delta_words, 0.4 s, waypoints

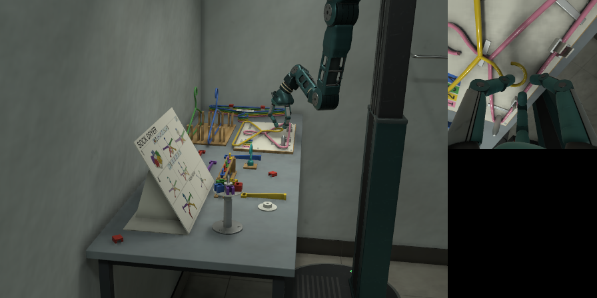R 271 621 2327, 3 100 -1, 99 -3 -15, 31, tips 0 -24 153, 21 12 153, -21 12 153. Base. Camera 1528, 0 30 95, 100 -1 0

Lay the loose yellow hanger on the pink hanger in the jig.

R left 42 up 22 near 11 tipnear 1 ccw 12 tipright 1 open 1t500500500i500500500m500500500 B500500500
